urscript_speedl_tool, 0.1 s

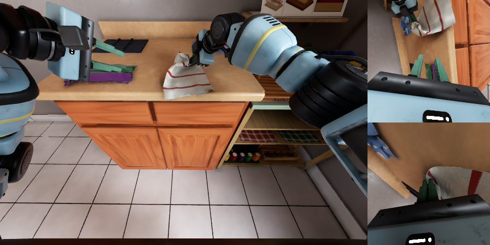R 40 231 577, -41 68 61, 5 68 -73, 3. L -174 132 330, 39 55 74, -34 83 -44, 29. Base. Head 0 49. Camera 1157, 0 75 66, 100 0 0

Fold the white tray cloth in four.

speedl(in_tool([0.000, 0.000, 0.000, 0.00, 0.00, 0.00]), a=5) # right
rq_move(244) # right
speedl(in_tool([0.044, -0.025, 0.008, 0.04, -0.14, 1.22]), a=5) # left
rq_move(188) # left
set_base([0.000, 0.000, 0.00])
set_head([0.00, 0.00])
